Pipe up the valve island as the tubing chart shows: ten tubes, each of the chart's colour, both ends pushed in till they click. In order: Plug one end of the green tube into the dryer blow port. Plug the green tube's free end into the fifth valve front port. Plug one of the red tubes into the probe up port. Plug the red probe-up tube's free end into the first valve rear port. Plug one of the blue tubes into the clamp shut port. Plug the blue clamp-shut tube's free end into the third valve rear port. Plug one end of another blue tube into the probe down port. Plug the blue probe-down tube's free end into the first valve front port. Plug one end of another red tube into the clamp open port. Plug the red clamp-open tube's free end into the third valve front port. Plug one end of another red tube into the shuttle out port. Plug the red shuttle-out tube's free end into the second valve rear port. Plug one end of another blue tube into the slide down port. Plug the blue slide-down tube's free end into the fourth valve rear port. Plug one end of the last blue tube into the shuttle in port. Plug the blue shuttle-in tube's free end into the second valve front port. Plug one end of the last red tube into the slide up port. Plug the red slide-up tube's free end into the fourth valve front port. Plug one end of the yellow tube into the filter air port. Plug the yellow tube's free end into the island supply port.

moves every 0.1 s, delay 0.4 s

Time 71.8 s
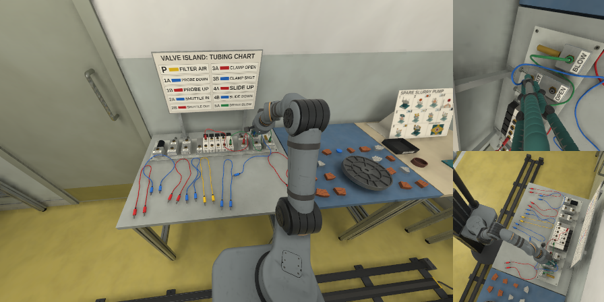C544 R543639431494581558591529469014e553554336 E495544

hold
hold
hold
hold
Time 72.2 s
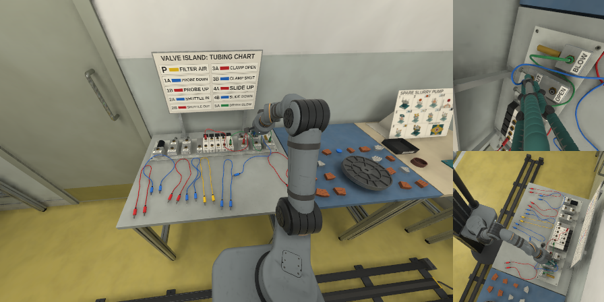C544 R543639430493581558591529469014e553554335 E495544

R500505499499500500500
R500508499
R500512499
R500515498
R500518498
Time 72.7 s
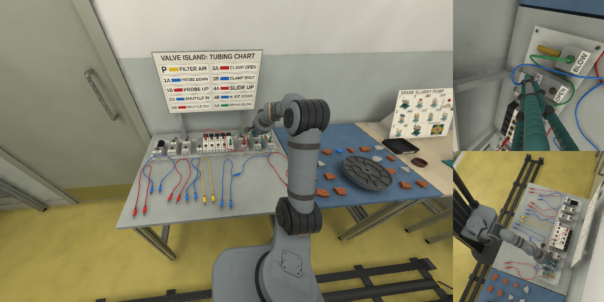C544 R543639431493581558591529469014e553554336 E495544

R500517498
R500518498
hold
hold
